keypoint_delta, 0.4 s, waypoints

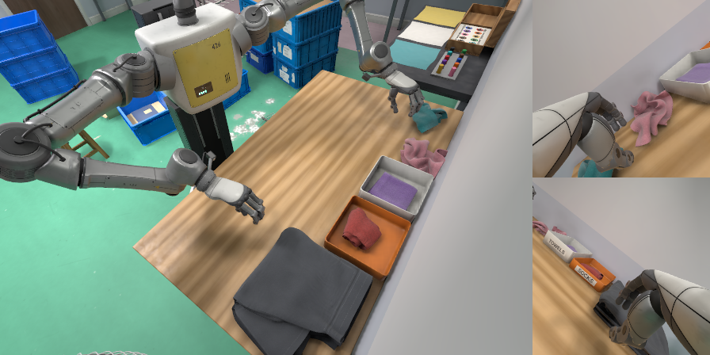R -90 675 417, 35 92 -17, 83 -39 -40, 39, tips 14 23 134, 25 79 136, 7 79 136, -11 79 132. L 478 684 848, 22 95 -21, -68 31 66, 44, tips 14 -21 134, 25 -81 136, 6 -81 135, -12 -82 132. Base. Camera 1601, -5 78 63, 100 7 0

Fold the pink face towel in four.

R500500500496502502503498498t501500500 L510509478485501507510505523t500500500i500501500m500502500r500500500 B500500500
